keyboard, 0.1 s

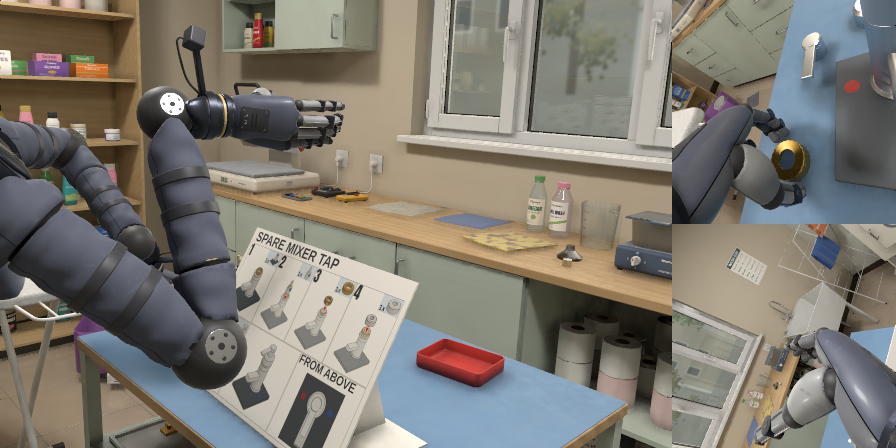R -51 24 991, 38 -10 92, 92 17 -36, 96, tips 15 -12 123, 21 106 124, 4 106 125, -13 107 122, -28 104 102. L -346 509 1332, 0 100 0, -25 0 -97, 62, tips 15 -8 124, 23 -85 125, 6 -85 126, -10 -41 65, -22 -40 58. Base. Camera 527, 1 21 98, 100 -3 0

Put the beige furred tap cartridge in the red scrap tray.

L> r4 little 0 0 2
